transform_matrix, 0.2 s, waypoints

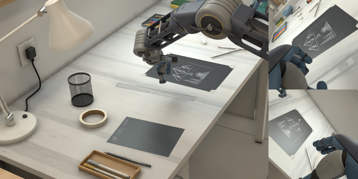R 548 -286 242, 0 0 -100, 100 0 0, 81, tips 13 -10 103, 18 89 104, 3 90 105, -11 90 102. L 799 -21 74, -11 -2 -99, -24 97 0, 29, tips 13 -11 91, 13 -67 91, 5 -37 62, -8 -34 56. Camera 126 1160 876, 48 -70 -52, -85 -53 -7
right matrix: 0.001 1.000 -0.002 0.548 1.000 -0.001 0.000 -0.286 0.000 -0.002 -1.000 0.242; gripper: 0.081; thumb: 0.013 -0.010 0.103; index: 0.018 0.089 0.104; middle: 0.003 0.090 0.105; ring: -0.011 0.090 0.102
left matrix: -0.964 -0.242 -0.110 0.799 -0.241 0.970 -0.023 -0.021 0.113 0.004 -0.994 0.074; gripper: 0.029; thumb: 0.013 -0.011 0.091; index: 0.013 -0.067 0.091; middle: 0.005 -0.037 0.062; ring: -0.008 -0.034 0.056

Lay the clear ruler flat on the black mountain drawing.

left matrix: -0.986 -0.116 -0.119 0.827 -0.116 0.993 -0.014 -0.031 0.120 0.000 -0.993 0.043; gripper: 0.028; index: 0.013 -0.068 0.092; middle: 0.005 -0.037 0.063; ring: -0.009 -0.034 0.056
